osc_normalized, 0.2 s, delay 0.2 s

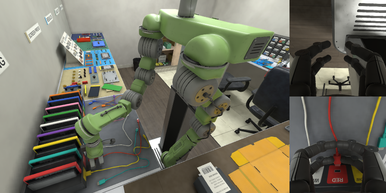R 466 132 841, 4 0 -100, 2 100 0, 0, tips 18 -7 130, 18 4 131, -18 13 130, -18 -15 129. L 18 198 462, -27 0 -96, 0 -100 0, 30, tips 18 23 147, 18 -23 147, -18 -23 147, -18 23 147. Base. Camera 379 489 1495, -29 -72 -63, -94 34 4

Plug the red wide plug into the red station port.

[0.018, -0.003, 0.002, 0.003, -0.018, -0.001, 1.00, 0.000, 0.000, 0.000, 0.000, 0.000, 0.000, 0.000, 0.000, 0.000, 0.000, 0.000, 0.000, 0.000, 0.000, 0.000, 0.000, 0.000, 0.000, 0.52, 0.000, 0.000, 0.000, 0.000, 0.000, 0.000, 0.000, 0.000, 0.000, 0.000, 0.000, 0.000, 0.000, 0.000, 0.000]
